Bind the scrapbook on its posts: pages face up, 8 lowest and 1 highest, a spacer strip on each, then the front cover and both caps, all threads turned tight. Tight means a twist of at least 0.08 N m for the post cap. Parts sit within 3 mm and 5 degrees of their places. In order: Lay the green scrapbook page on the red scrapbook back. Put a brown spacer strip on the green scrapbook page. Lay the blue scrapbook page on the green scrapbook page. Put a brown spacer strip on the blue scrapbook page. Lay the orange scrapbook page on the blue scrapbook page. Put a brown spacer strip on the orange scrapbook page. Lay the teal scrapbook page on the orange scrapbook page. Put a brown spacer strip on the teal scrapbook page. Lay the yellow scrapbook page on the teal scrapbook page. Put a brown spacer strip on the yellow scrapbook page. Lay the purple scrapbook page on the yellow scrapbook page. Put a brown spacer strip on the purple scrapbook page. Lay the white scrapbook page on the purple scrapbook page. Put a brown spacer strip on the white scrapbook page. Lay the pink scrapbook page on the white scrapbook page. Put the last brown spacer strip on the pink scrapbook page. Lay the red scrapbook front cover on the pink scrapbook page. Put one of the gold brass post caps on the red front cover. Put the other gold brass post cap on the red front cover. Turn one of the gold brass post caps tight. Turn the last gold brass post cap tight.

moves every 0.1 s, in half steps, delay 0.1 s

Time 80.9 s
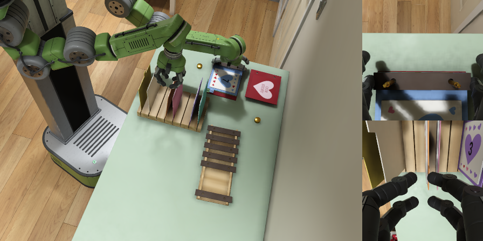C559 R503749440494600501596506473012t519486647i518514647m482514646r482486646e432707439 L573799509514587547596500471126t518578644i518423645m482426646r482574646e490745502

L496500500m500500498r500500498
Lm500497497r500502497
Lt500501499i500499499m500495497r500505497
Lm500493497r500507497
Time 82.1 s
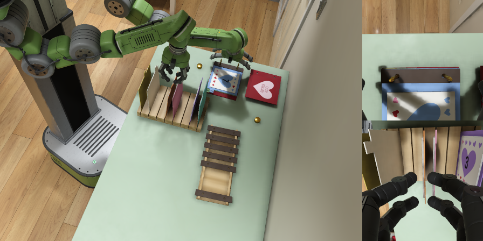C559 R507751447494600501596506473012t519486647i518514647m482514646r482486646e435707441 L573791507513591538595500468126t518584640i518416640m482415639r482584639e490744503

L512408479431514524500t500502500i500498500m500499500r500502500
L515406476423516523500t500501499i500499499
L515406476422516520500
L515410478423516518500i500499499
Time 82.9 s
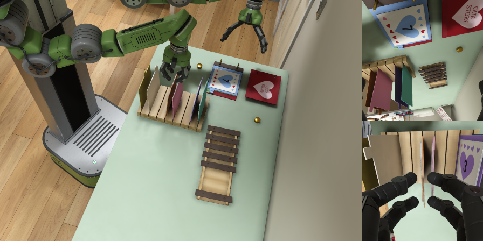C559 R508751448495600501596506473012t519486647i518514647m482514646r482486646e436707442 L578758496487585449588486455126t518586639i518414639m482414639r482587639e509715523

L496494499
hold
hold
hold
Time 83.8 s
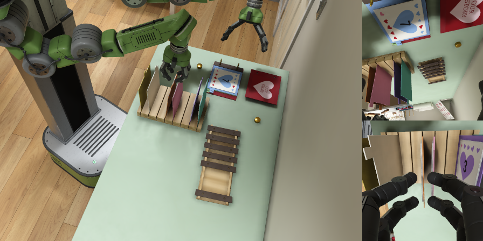C559 R508751449494600501596506473012t519486647i518514647m482514646r482486646e436707442 L578757496487584447588485455126t518586639i518414639m482414639r482586639e509714524

hold
R496512499
R494526498501500498500
R494536500
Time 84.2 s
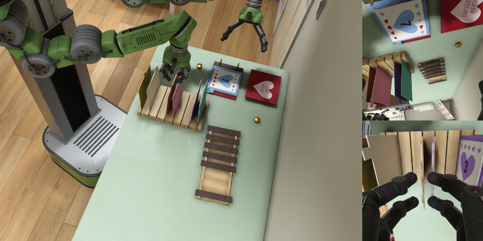C559 R508753448495600502596506473012t519486647i518514647m482514646r482486646e436708442 L578757496487584447588485455126t518586639i518414639m482414639r482586639e509714524

R494542500
R491542501499500497500
R489536502498500495500
R484528503496500492500
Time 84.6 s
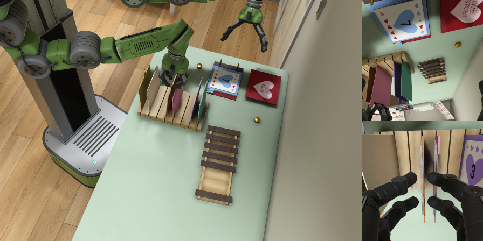C559 R507762449496600501596504473012t519486647i518514647m482514646r482486646e434715442 L578757496487584447588485455126t518586639i518414639m482414639r482586639e509714524

R482518504498500489500
R482510504497500490500
R487504501498500493500
R494502500e496516500 Le503498499
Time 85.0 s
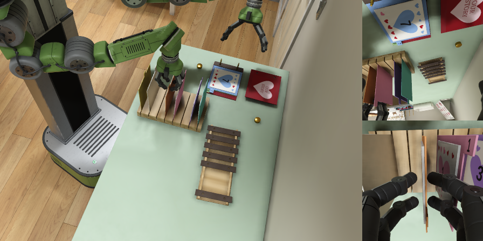C559 R504766449503600499596497473012t519486647i518514647m482514646r482486646e428722442 L578757496487584447588485455126t518586639i518414639m482414639r482586639e509714524

hold
hold
Rt500503500i500497500m500498500r500502501
R496498500t500506500i500495500m500496500r500504501
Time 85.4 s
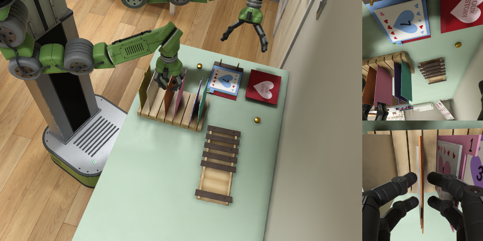C559 R504766449504600499596496473012t519486647i518514647m482514646r482486646e427724442 L578757496487584447588485456126t518586639i518414639m482414639r482586639e509714524

Ri500495500m500496500
Rt500506500i500495500m500495500r500506500
Rt500503500i500494500m500495501r500506500
Rt500500499i500499499m500495500r500506499
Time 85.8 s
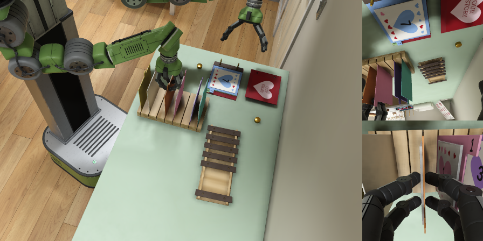C559 R504766449504600499596496473002t519492647i518510647m482510647r482491647e427724442 L578757496487584447588485455126t518586639i518414639m482414639r482586639e509714524

Rt500510495i500486493m500487494r500513493
Rt500520489i500473484m500475484r500526484
Rt500527484i500464476m500466476r500535475
Ri500465477r500534477
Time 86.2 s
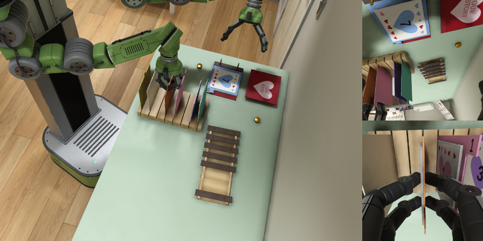C559 R504766449504600499596496473000t519493646i518508646m482508646r482493646e427724442 L578757496487584447588485455126t518586639i518414639m482414639r482586639e509714524

Rm500467478
Rt500524485
Rr500533478
R496496499
R496490499
R497480501 L496500499499502502500
R496460505503500499500
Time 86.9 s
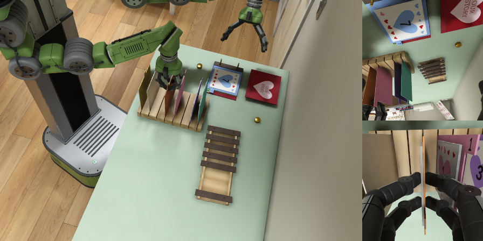C559 R504765449504600499596496473000t519494646i518508646m482508646r482493646e427723442 L578757496487584447588485455126t518586639i518414639m482414639r482586639e509714524

R498440510508500496500 L497500501
R504434529522500493500
R509436550536498490500
R512440564547498488500 L496496499
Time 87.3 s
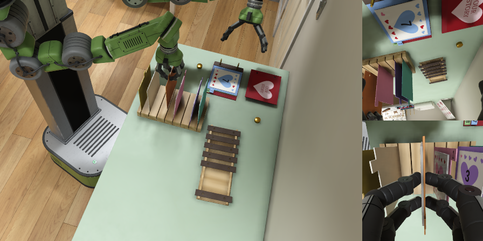C559 R505753455508599511596496473000t519494646i518508646m482508646r482493646e427717442 L578758496486583447588486455126t518586639i518414639m482414639r482586639e510714524

R516444572552498485500
R517446575555498484500
R517448568552500485500
R527452538543508495500
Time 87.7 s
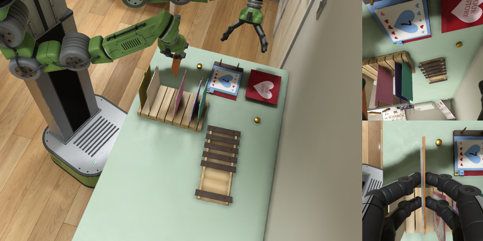C559 R509741471517587547596496473000t519494646i518508646m482508646r482493646e426715440 L578758496486583447588486455126t518586639i518414639m482414639r482586639e510714524

R540456502532518506500
R558466464524536522500e552470475
R571474441518550537500e566460471
R577488443521560542500 Le502506501
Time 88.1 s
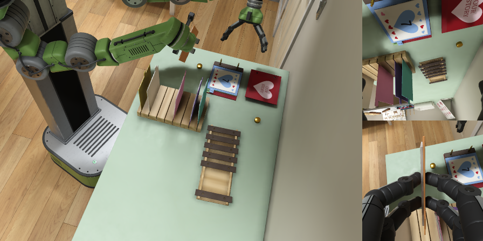C559 R520732470520577561588513455000t519494646i518508646m482508646r482493646e433711436 L578758496486583447588486455126t518586639i518414639m482414639r482586639e510714524

R576504458523566543500
R573522476527566542500
R573532493531566537500
R577546505534566534500
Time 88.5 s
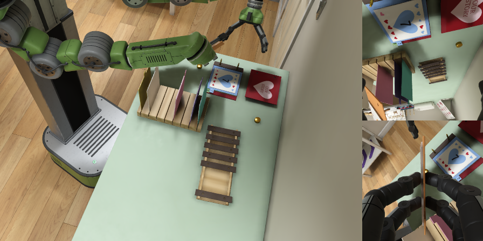C559 R537734463524572565549549428000t519494646i518508646m482508646r482493646e445704431 L579758496486583447588486455126t518586639i518414639m482414639r482586639e510714524

R581552517537564533500
R586554528542560531500
R584554533543554527500
R561540525532540518500
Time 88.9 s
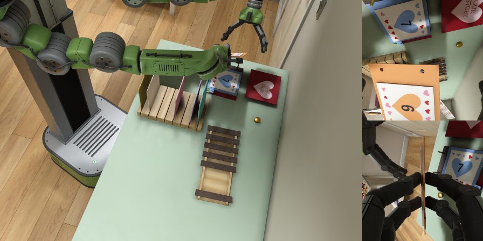C559 R556744467538560571501576435000t519494646i518508646m482508646r482493646e454704431 L578758496486583447588486455126t518586639i518414639m482414639r482586639e510715524

R533522514518524509500
R510508508508512501500
R499502504
Rt499523486i500465477m500466477
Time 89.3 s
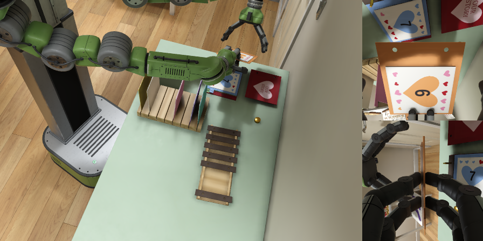C559 R564749470545553572486583447000t519494646i518508646m482508646r482493646e459704432 L578758496486583447588486455126t518586639i518414639m482414639r482586639e510714524

hold
L496500499
L494508493500498500500
L490518488
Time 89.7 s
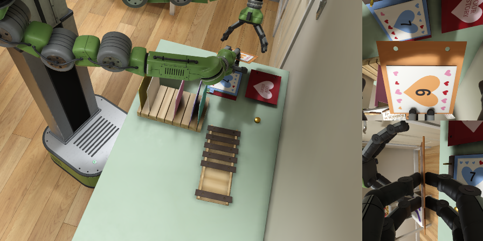C559 R564749470545553572486583446000t518494646i518508646m482508646r482493646e459704432 L578758496486583447588486455126t518586639i518414639m482414639r482586639e510715524

L488526481499498502500
L489532479t500498502i500502502m500503502r500495503
L491524484t500492505i500507505m500509505r500489506
L493514489t500488507i500511507m500512507r500486507
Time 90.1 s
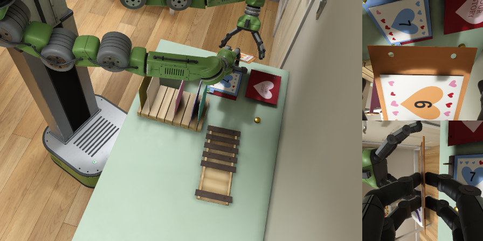C559 R564749470545553572486583446000t518494646i518508646m482508646r482493646e459704432 L577765492486583446589487456126t518585640i518415640m482416640r482584641e509719522

Lt500489506i500513506m500512506r500487505
Lt500492503i500512503m500510503
Li500499500m500498499r500503499
Lt500503498i500503502m500504502r500491503
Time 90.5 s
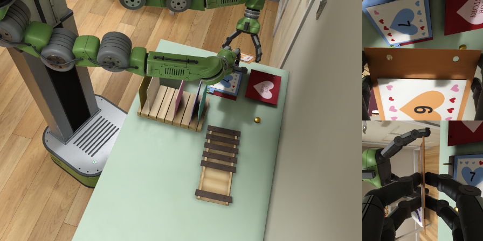C559 R564749470545553571486583446000t518494646i518508646m482508646r482493646e459704432 L577766491486583446589487456126t518574646i518425645m482425645r482575645e508720521

Lt500499500i500510504m500510504r500484505
Lt500496502i500518506m500517506r500481506
Rt500512494i500481490m500481490r500518491 L496498500t500495502i500515505m500515505r500481505
R495498502t500501500i500499500m500499500r500501500
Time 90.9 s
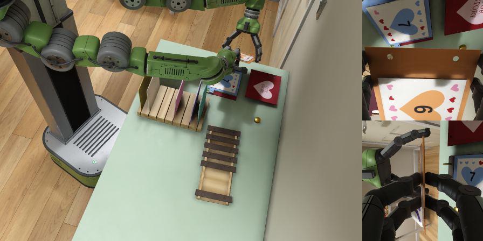C559 R564749470545554571486583446000t518494646i518508646m482508646r482493646e459704432 L577766491486583446589487456126t518575645i518426646m482426646r482574646e508720521

R497500503t500499500i500501500m500501500r500499500e506508502 L497500501m500513504e504496500
R496500505t500499500i500501500m500501500r500499500e506512502 L499500504
R492496499t500499499i500501499m500501499r500499499e501516498 L500502506e506496502
R486488486t500498499i500502499m500502499r500498499 L501504509
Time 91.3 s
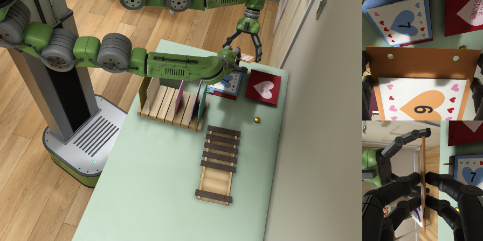C559 R564749471545553572486583446003t518491647i518510647m482510647r482491647e459706432 L577766492486583446589487456126t518575645i518426646m482426646r482574646e508720522

R476476468496498499500t500495500i500504500m500504500r500495500 L500510511506498500500i500513504
R466468455489492496500e481520482 L496522511513494499500e505498498
R460470453474482490500 L482542508532490495500
R458480457455470483500i500501500 L465570502555482491500
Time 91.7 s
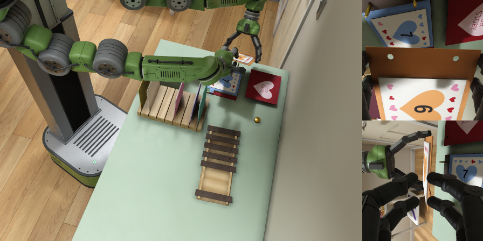C559 R559744464544557570490580440011t518487646i518514646m482514646r482487647e455710430 L578771495487587452590490458126t518575645i518426646m482426646r482574646e509720522

R461488462444458479500 L456580498566478490500
R462494464439452480500 L458574499562478489500
R464498465438446483500 L468554499547484490500
R464502465441444487500 L483528500524492494500
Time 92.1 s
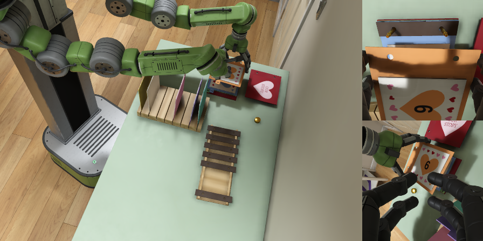C559 R551743455535577554524548416012t518486647i518514646m482514646r482486647e453708430 L570788496498600493595500470126t518575645i518426646m482426646r482574646e496734512

R464504465443440492500 L494508500510498497500
R463510467445438494500
R463512467447436499500
R462516464451434505500
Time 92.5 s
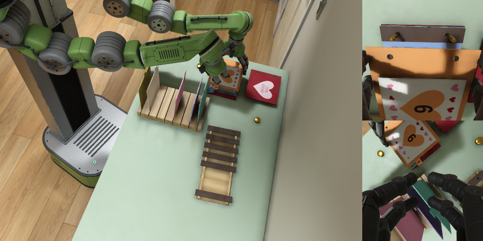C559 R544745446521593530563510423012t518486647i518514646m482514646r482486647e455705432 L569790496500600501596500472126t518575645i518426646m482426646r482574646e493737509

R462518464454432509500 Li500512504
R463520467459434512500 Lm500512504
R469518474467446513500 Lr500480505
R480510486479466509500
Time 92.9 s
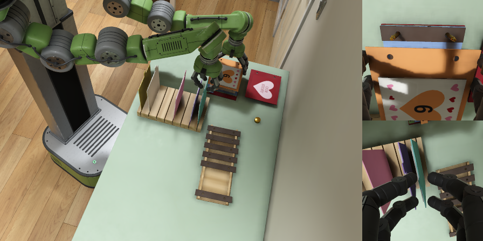C559 R536750438506600506592497462012t518486647i518514646m482514646r482486647e456703436 L569790496500600501596500471126t518575645i518426646m482426646r482574646e493737509

R489504494490484505500 Lm500513504
Li500513504
R494498498
hold
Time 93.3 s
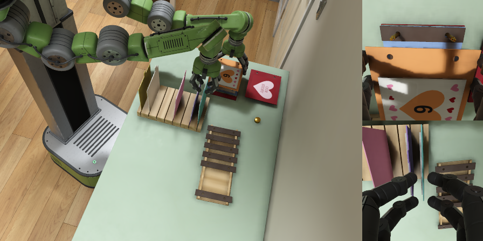C559 R535751437503600499596497473012t518486647i518514646m482514646r482486647e457703438 L569790496500600500596500471126t518575645i518426646m482425646r482574646e493737509

hold
R496500500
L497498501
R496510505501500498500 L499498508500498500500
R497522507 L502498518r500480506
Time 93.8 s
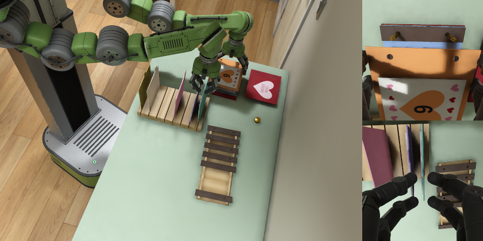C559 R535751436502600499596497473012t518486647i518514646m482514646r482486647e457704438 L569790496500600500596500471126t518575645i518426646m482425646r482574646e493737509

R499534508499498497500 L502502522
R500542506 L503506520500498500500
R499544502 L501510513i500512504
R501538498502500501500 L499514504500500500500
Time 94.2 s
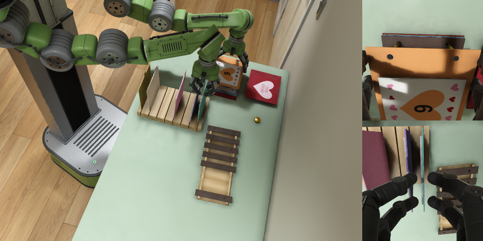C559 R535758438504600499596496473012t518486647i518514646m482514646r482486647e456709438 L570791500500600500596500473126t518575645i518426646m482426646r482574646e494737511

R505528498502500505500 L496518499
R508518495504500508500 L496520499
R508510496504500508500 L498528499
R505506498502500505500t500503500i500498500m500498500r500503500 L497534501t500497501i500509503m500509503r500485504
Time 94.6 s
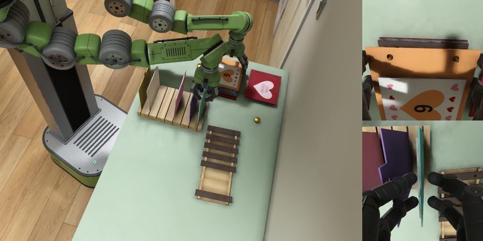C559 R537765438500600500596500473012t518486647i518514646m482514646r482486647e460707438 L570795501500600500596500473126t518575645i518426646m482426646r482574646e494738511

Rt500505500i500496500m500496500r500505500 L497526501t500499500i500503501m500503501r500495502
R496498499500500500500t500505500i500496500r500505500 L496514500t500501500i500499500m500499500r500501500
Rt500505500i500495500m500495500r500505500 Lt500501500i500499500m500499500r500501500
R494496500t500505500i500495500m500495500r500505500 Lt500502500i500499500m500498500r500501500
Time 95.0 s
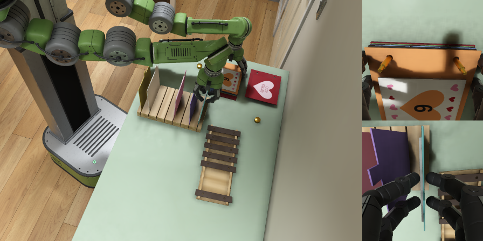C559 R538766437497600501596503473005t518490647i518511646m482511646r482490647e462703437 L570802501500600500596500473126t518576645i518424646m482424645r482575646e493740511

Rt500501500i500499500m500495500r500505500 L498498499t500502499i500498499m500498499r500502499
Rt500509495i500487494m500487494r500513493 Lt500505497i500495497m500496497r500505497
Rt500518489i500474485m500475485r500526484 Lt500509494i500490494m500491494r500509494
Rt500525484i500465476m500465476r500535475 Lt500510493i500490493m500490493r500510493
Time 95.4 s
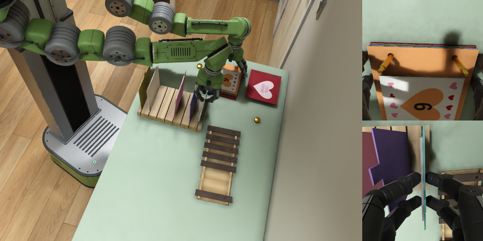C559 R538766437497600501596503473001t518492647i518510647m482509647r482492647e462703437 L570802501500600500596500473126t518579644i518422645m482422645r482578645e493740511

Rt500523486i500466478m500466477r500533477 Lt500507496
R492496499m500467478 Lt500503498
hold
hold
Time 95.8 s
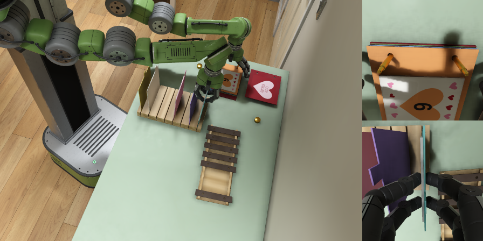C559 R538766437497600501596503474000t518494646i518509646m482508646r482494646e462704437 L570802501500600500596500473126t518589638i518413638m482413638r482587638e493740511

hold
hold
R496490500 L497486501
R496478500 L497472497500498500500t500497502i500503502m500502502r500498501
R495456496 L503458480499484504500t500495504i500505504m500504504r500496503
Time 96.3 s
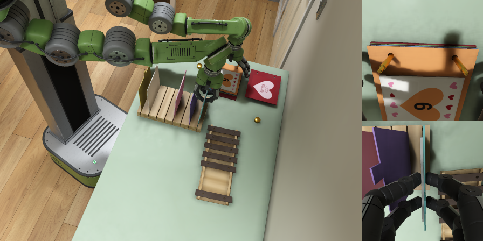C559 R538766437497600501596503473000t518494646i518508646m482508646r482494646e462704437 L570801501500600500596500473126t518588637i518412638m482412638r482588638e493740511

R492440486 L510448461495468507500m500505504
R488436464500502500500 L517452444492448510500t500497502i500503502m500504502
R482438440500506500500 L521464433491430514500t500497502i500505503m500507503r500497502
R481436420500516500500e498474459 L517474432493422514500t500499500i500501500m500501500r500499501
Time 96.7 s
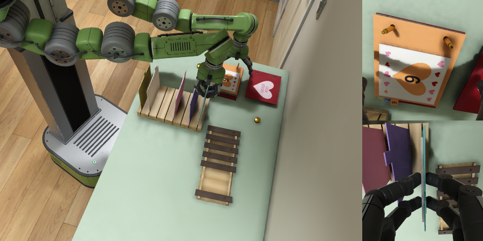C559 R538754434497600501596503473000t518494646i518509646m482508646r482494646e462698435 L573792493496600497600504496126t518584641i518416641m482416641r482584640e499732508

R482432410499528502500e502470454 L510478438493420514500e524464488
R486442424499528502500e505480474 L506480445493420514500e529460485
R489458449500522500500e504464472 L502482449494420517500e518472492
R493476474500512500500 L500482453496420518500
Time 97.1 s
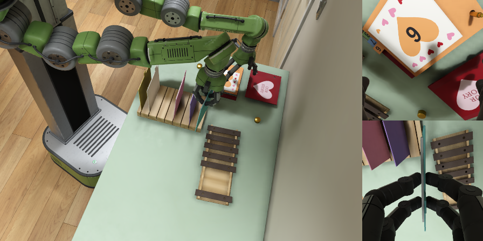C559 R535741416497600501590503457000t518494646i518509646m482508646r482494646e461693427 L576787479489598486583517553126t518582641i518418641m482418642r482583641e507722504

L496490458496420518500
L496488458497420518500
L492492459497422520500e502496490
L492492459497422520500e499504491
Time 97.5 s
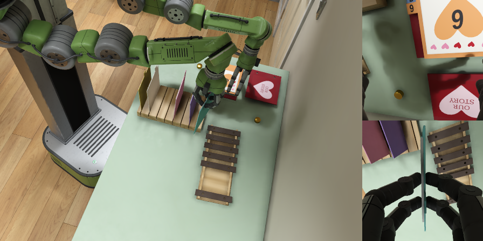C559 R535739413497600502588503453000t518494646i518509646m482508646r482494646e461689425 L576785469487596476536527590126t518583641i518417641m482418641r482583641e509716502

L489498460497422520500e496508492
L491498460497422520500e494510493
L491502462498422523500e495510492
L493504461495422524500
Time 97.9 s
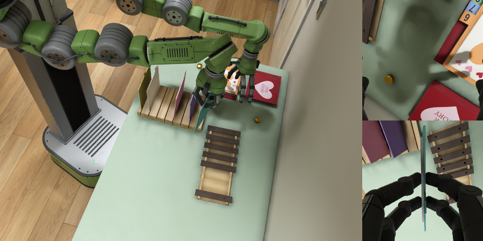C559 R535739413497600501588503453000t518494646i518509646m482508646r482494646e461689425 L575784459489594467475529592126t518583641i518417641m482418641r482583641e507719500

L496506460495422524500e495508492
L499510457495424524500e495512490
L502510454493424525500e496508488
L506512451493424525500
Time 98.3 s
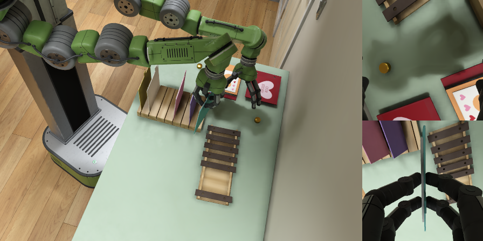C559 R535739413497600501588503453000t518494646i518509646m482508646r482494646e461689425 L576786450494591459424522561126t518583641i518417641m482418641r482583641e505721498

Re503496499 L508516450491424524500e503506482
L513518449491430524500
L514516452490440520500
L509508469493460512500
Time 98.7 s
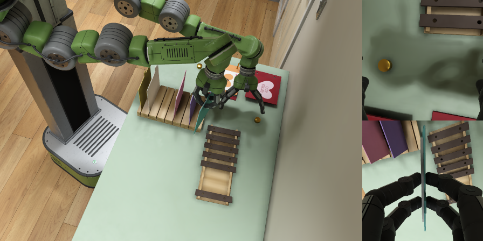C559 R535739413497600501588503453000t518494646i518509646m482508646r482494646e461689425 L578790439501588452401506509126t518583641i518417641m482418641r482583641e506721495

L500504487496482505500
hold
hold
hold
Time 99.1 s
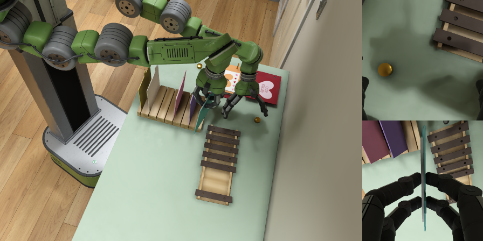C559 R535739413497600501588503453000t518494646i518509646m482508646r482494646e461689425 L580792434505586450401500490126t518583641i518417641m482418641r482583641e506720493

hold
B500500499
B500499490
Rt500522487m500466477r500532478 B500496474
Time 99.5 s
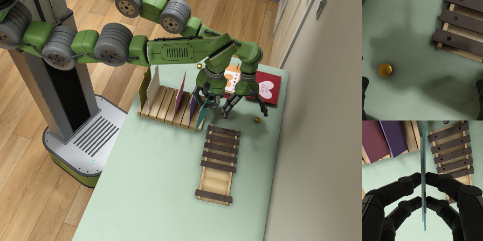C559 R535739413497600501588503453000t518494646i518509646m482508646r482494646e461689425 L580792434505586450400500491126t518583641i518417641m482418641r482583641e506721493

B500494457
L493496495 B500492445
B500491438
B500491438
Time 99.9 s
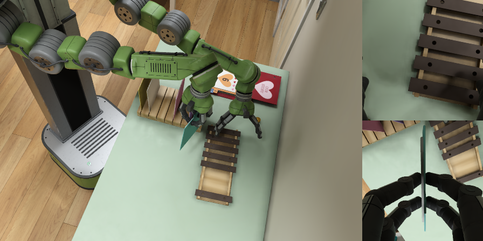C559 R521739392497600502581503441000t518494646i518509646m482508646r482494646e451689416 L569792406498586450400500505126t518583641i518417641m482418641r482583641e504720478

B500493445
B500494457
B500496473
hold
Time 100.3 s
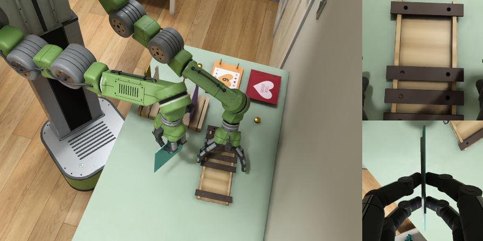C559 R502738371498600502571503429000t518494646i518508646m482508646r482494646e436689405 L552792378490587451402500520126t518583641i518417641m482418641r482583641e499720457

hold
hold
hold
hold
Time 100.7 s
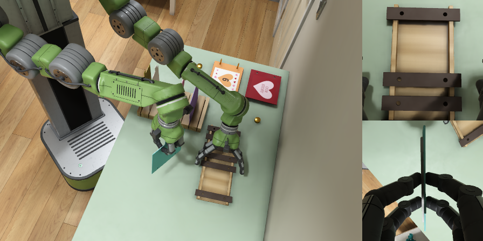C559 R502739371498600502570503429000t518494646i518508646m482508646r482494646e435689404 L552792378490586451402500520126t518583641i518417641m482418641r482583641e498720455

hold
R493498502 L493508502e507490494
L495522502
L497530503
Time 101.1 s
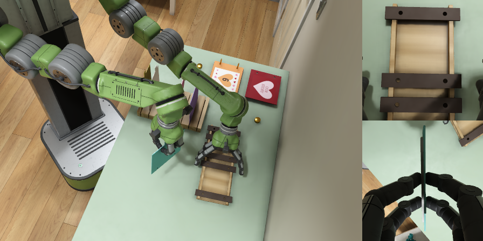C559 R502738370498600502570503429000t518494646i518508646m482508646r482494646e434689404 L551793377490586451402500521126t518583641i518417641m482418641r482583641e498720455

L497534503t500499501i500501501m500502501r500497502
L497524501t500493504i500507504m500507504r500491505
L496514500t500499501i500501501m500501501r500498501
L495502502501500498500t500496502i500507503m500506503r500493503
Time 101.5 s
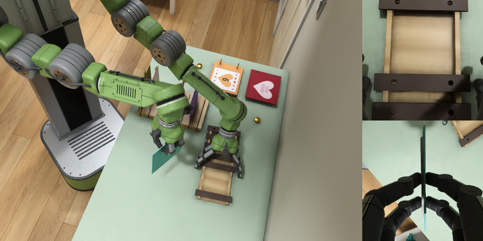C559 R502739370498600502570503429000t518494646i518508646m482508646r482494646e435688404 L552800377490586451402500520126t518579644i518420643m482421643r482579644e500721454

L495496502i500503502m500502501r500496502
Lt500497502m500504502
L495496502t500498502i500502502m500503502
Lt500497502i500504501m500498499r500502499
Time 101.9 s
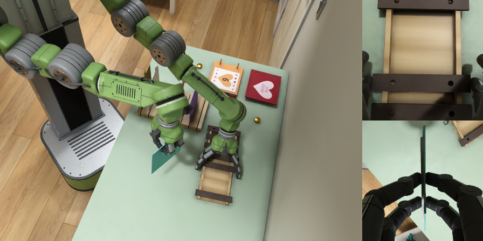C559 R502739370498600502570503429000t518494646i518508646m482508646r482494646e435688404 L552800377490587451402500521126t518577645i518424645m482423645r482576646e500721454

Lt500499500i500501500m500499500r500499500
Lt500497500i500506502m500506502r500494502
Lt500492502i500512504m500514505r500486505
Lt500490503i500516505m500517506r500483506
